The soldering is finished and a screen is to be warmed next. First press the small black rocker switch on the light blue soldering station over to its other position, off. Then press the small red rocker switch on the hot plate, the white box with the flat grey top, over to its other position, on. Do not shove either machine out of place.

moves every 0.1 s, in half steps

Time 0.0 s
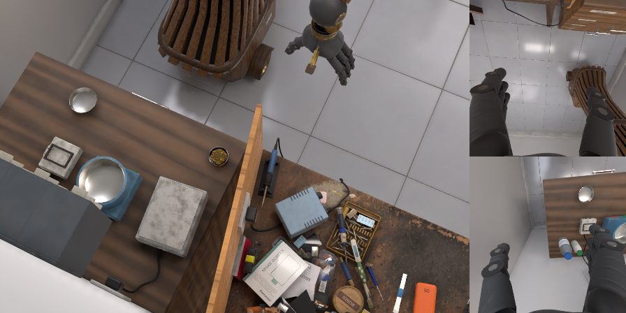C572 R328804424500600500590500457126t500425645i523574647m500574647r477574647e364771498 L537836418500600500410500543126t500576645i523426647m500426647r477426647e581727471

hold
Lt500492504i500504502m500504502r500504502
Lt500462511i500514506m500514506r500514506
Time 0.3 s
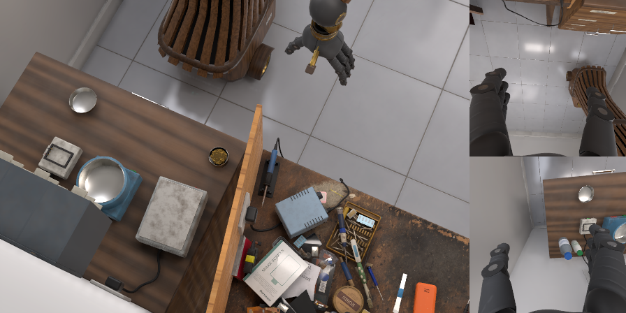C572 R328804424500600500590500457126t500425645i523574647m500574647r477574647e364771498 L537836418500600500410500543126t500575645i523426647m500426647r477426647e581727471

Lt500428507i500537510m500537510r500537510
Lt500403490i500558508m500558508r500558508
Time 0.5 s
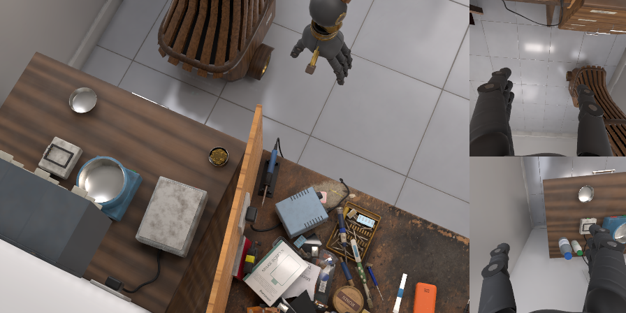C572 R328804424500600500590500457126t500425645i523574647m500574647r477574647e364771498 L537836418500600500410500543095t500551654i523438652m500438652r477438652e581727471

Lt500411476i500547505m500547505r500547505
hold
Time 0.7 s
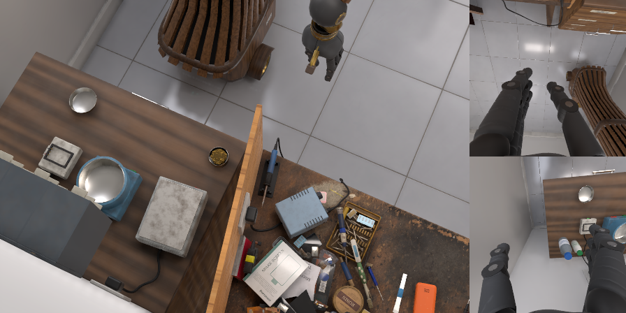C572 R329804424500600500590500457126t500425645i523574647m500574647r477574647e364771498 L537836418500600500410500543004t500494650i523473657m500473657r477473657e581727471

Lt500473485
Lt500490494i500510497m500519497r500510497
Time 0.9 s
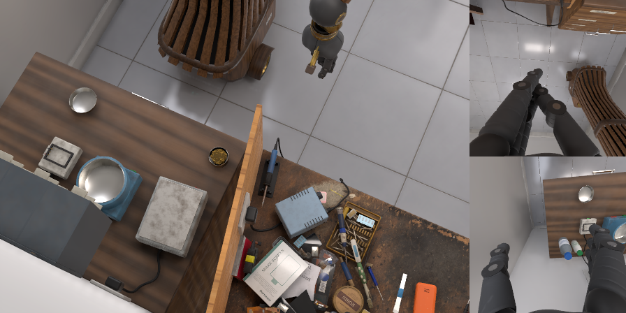C572 R329804424500600500590500457126t500425645i523574647m500574647r477574647e364771498 L537836418500600500410500543000t500480643i523483657m500469658r477483657e581727471

Lt500496495i500514490m500530488r500514490
Lt500508499i500509473m500524472r500509473
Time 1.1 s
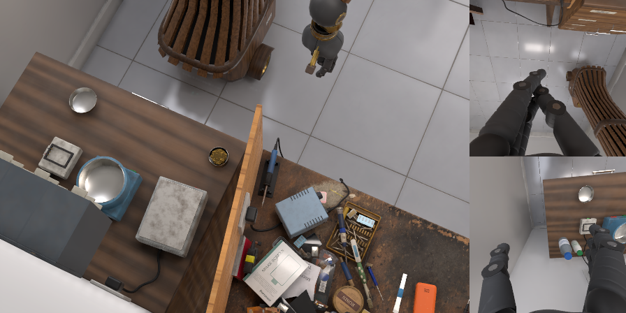C572 R329804424500600500590500457126t500425645i523574647m500574647r477574647e364771498 L537836418500600500410500543000t500482645i523491654m500473657r477491654e581727471

Lt500517501i500502458m500519456r500502458
Lt500516500i500491462m500513459r500491462
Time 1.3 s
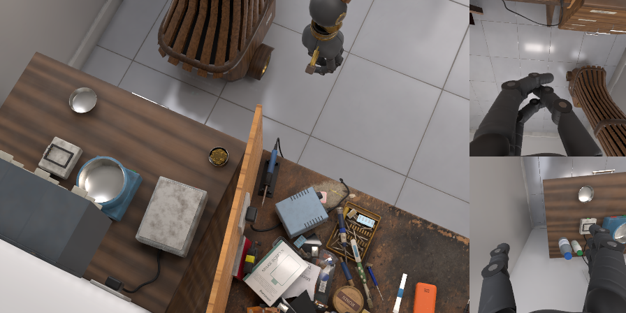C572 R329804424500600500590500457126t500425645i523574647m500574647r477574647e364771498 L537836418500600500410500543000t500483641i523500632m500473646r477500632e581727471

Lt500518504m500514467
Lt500506499m500504481
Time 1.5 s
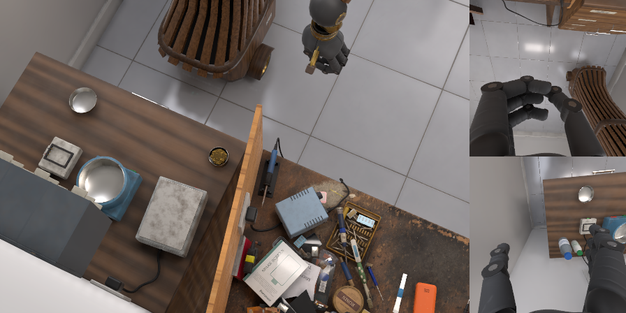C572 R329804424500600500590500457126t500425645i523574647m500574647r477574647e364771498 L537836418500600500410500543000t500496644i523492611m500488616r477492611e581727471

Lt500506500i500497497m500499493r500497497
Lt500503499
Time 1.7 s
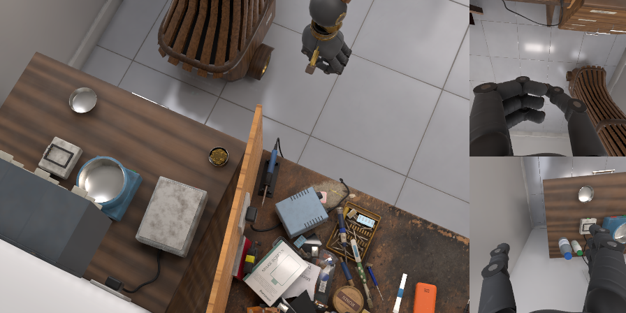C572 R329804424500600500590500457126t500425645i523574647m500574647r477574647e364771498 L537836418500600500410500543000t500498643i523490609m500487611r477490609e581727471

L503498492497502500500t500502501m500501498e507534522
L502500480494506501500t500501501e512586545
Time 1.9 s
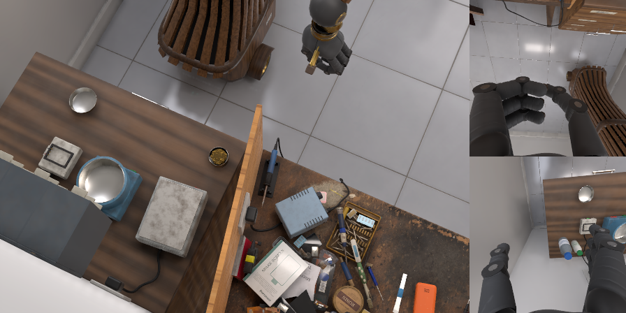C572 R328804424500600500590500457126t500425645i523574647m500574647r477574647e364771498 L537836418500600499410500544000t500501643i523489608m500487610r477489608e582730473

R502498501 L501502471493508500500e505594545
L503502458490512500500t500500501
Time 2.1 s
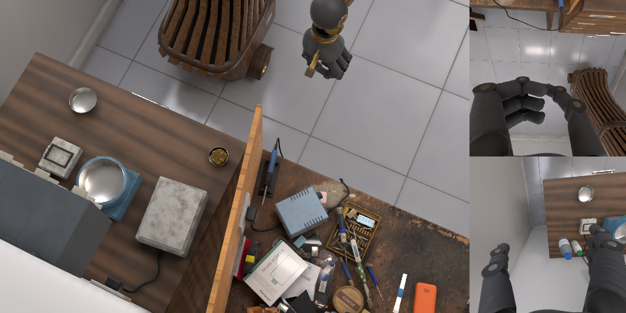C572 R329804424500600500590500457126t500425645i523574647m500574647r477574647e364771498 L537836414500600497411501546000t500501644i523489608m500488609r477489608e583741478

L507500431483518500500
L508500413477524501500t500499501m500501499
